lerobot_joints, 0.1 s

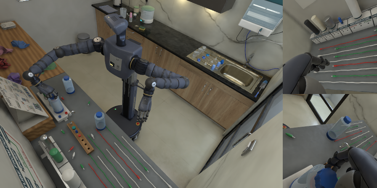R joints 78 42 -80 60 118 -90 -94, 576 -267 1069, 0 0 -100, -35 94 0, 40, tips 13 18 124, 24 74 125, 6 73 125, -10 41 64, -21 40 58. L joints 107 107 -85 137 74 -83 49, 360 429 1211, 0 0 -100, -94 -34 0, 96, tips 15 12 123, 21 -106 124, 4 -106 125, -13 -107 122, -28 -104 102. Torso joints 828. Base. Camera 915 702 2079, -60 -31 -74, -56 82 11
{"right_j1.pos": 78.3, "right_j2.pos": 42.0, "right_j3.pos": -79.5, "right_j4.pos": 59.7, "right_j5.pos": 118.0, "right_j6.pos": -90.4, "right_j7.pos": -93.7, "right_grip.pos": 41, "right_thumb_x.pos": 13.3, "right_thumb_y.pos": 18.4, "right_thumb_z.pos": 124.0, "right_index_x.pos": 24.0, "right_index_y.pos": 73.5, "right_index_z.pos": 125.2, "right_middle_x.pos": 6.1, "right_middle_y.pos": 72.8, "right_middle_z.pos": 124.7, "right_ring_x.pos": -10.2, "right_ring_y.pos": 40.7, "right_ring_z.pos": 64.3, "right_little_x.pos": -21.1, "right_little_y.pos": 39.5, "right_little_z.pos": 58.2, "left_j1.pos": 106.5, "left_j2.pos": 107.0, "left_j3.pos": -84.9, "left_j4.pos": 137.0, "left_j5.pos": 74.1, "left_j6.pos": -83.4, "left_j7.pos": 48.8, "left_grip.pos": 100, "left_thumb_x.pos": 15.1, "left_thumb_y.pos": 12.0, "left_thumb_z.pos": 123.1, "left_index_x.pos": 21.1, "left_index_y.pos": -105.7, "left_index_z.pos": 124.2, "left_middle_x.pos": 4.0, "left_middle_y.pos": -106.2, "left_middle_z.pos": 125.3, "left_ring_x.pos": -12.5, "left_ring_y.pos": -106.9, "left_ring_z.pos": 121.6, "left_little_x.pos": -28.1, "left_little_y.pos": -104.4, "left_little_z.pos": 102.2, "t1.pos": 827.7, "forward.pos": 0.0, "left.pos": 0.0, "turn_left.pos": 0.0}

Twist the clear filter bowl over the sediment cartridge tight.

{"right_j1.pos": 75.4, "right_j2.pos": 50.9, "right_j3.pos": -77.6, "right_j4.pos": 73.6, "right_j5.pos": 115.4, "right_j6.pos": -73.5, "right_j7.pos": -70.2, "right_grip.pos": 25, "right_thumb_x.pos": 18.3, "right_thumb_y.pos": 50.4, "right_thumb_z.pos": 115.0, "right_index_x.pos": 22.0, "right_index_y.pos": 57.5, "right_index_z.pos": 121.3, "right_middle_x.pos": 6.1, "right_middle_y.pos": 57.8, "right_middle_z.pos": 119.7, "right_ring_x.pos": -10.2, "right_ring_y.pos": 40.7, "right_ring_z.pos": 61.3, "right_little_x.pos": -20.5, "right_little_y.pos": 39.9, "right_little_z.pos": 56.3, "left_j1.pos": 106.5, "left_j2.pos": 107.1, "left_j3.pos": -84.9, "left_j4.pos": 137.0, "left_j5.pos": 74.1, "left_j6.pos": -83.3, "left_j7.pos": 48.7, "left_grip.pos": 100, "left_thumb_x.pos": 15.1, "left_thumb_y.pos": 12.0, "left_thumb_z.pos": 123.1, "left_index_x.pos": 21.1, "left_index_y.pos": -105.7, "left_index_z.pos": 124.2, "left_middle_x.pos": 4.0, "left_middle_y.pos": -106.2, "left_middle_z.pos": 125.3, "left_ring_x.pos": -12.5, "left_ring_y.pos": -106.9, "left_ring_z.pos": 121.5, "left_little_x.pos": -28.1, "left_little_y.pos": -104.4, "left_little_z.pos": 102.2, "t1.pos": 827.7, "forward.pos": 0.0, "left.pos": 0.0, "turn_left.pos": 0.0}
